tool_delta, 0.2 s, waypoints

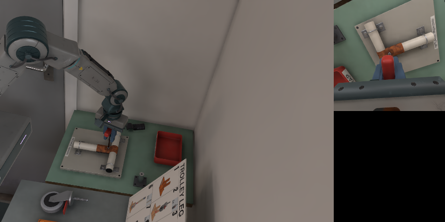R -46 937 888, -1 100 0, -94 -1 33, 17. Base. Camera 1041, 12 65 75, 98 -19 0

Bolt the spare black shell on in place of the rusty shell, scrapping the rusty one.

R500498501500500439483 B500500500
